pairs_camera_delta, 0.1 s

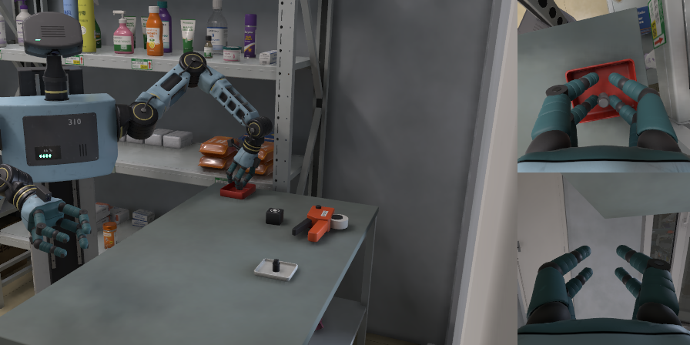R -362 132 1072, 75 50 -43, 59 -22 77, 33, tips 18 -25 131, 19 25 131, -19 25 131, -19 -25 131. L -74 32 1891, -35 81 47, 56 -22 80, 12, tips 19 14 131, 19 -14 131, -19 -15 131, -19 14 131. Base. Camera 1436, 2 -96 -29

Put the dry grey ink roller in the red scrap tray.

R: position x=+0 y=+0 z=+0 rotation rx=+0.0 ry=+0.0 rz=-0.1 grip=+1 thumb thumb_x=+0 thumb_y=-1 thumb_z=+0 index index_x=+0 index_y=+0 index_z=+0 middle middle_x=+0 middle_y=+0 middle_z=+0 ring ring_x=+0 ring_y=+0 ring_z=+0 | L: position x=+0 y=+12 z=+4 rotation rx=+0.0 ry=+0.1 rz=-0.2 grip=-1 thumb thumb_x=+0 thumb_y=+0 thumb_z=+0 index index_x=+0 index_y=+0 index_z=+0 middle middle_x=+0 middle_y=+6 middle_z=-2 ring ring_x=+0 ring_y=-7 ring_z=-3 | base forward=+0 left=+0 turn_left=+0.0
